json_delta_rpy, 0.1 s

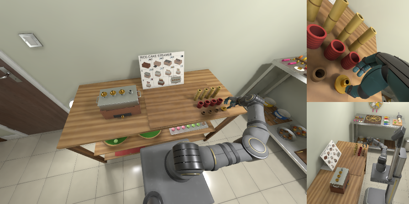R 359 -512 72, 0 0 -100, 96 -29 0, 31, tips 13 17 105, 20 61 105, 5 61 105. Base. Camera 13 142 710, 61 -12 -79, -20 -98 0

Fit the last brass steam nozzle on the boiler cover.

{"arm": {"position": {"x": -0.1, "y": 0.7, "z": -0.3}}}
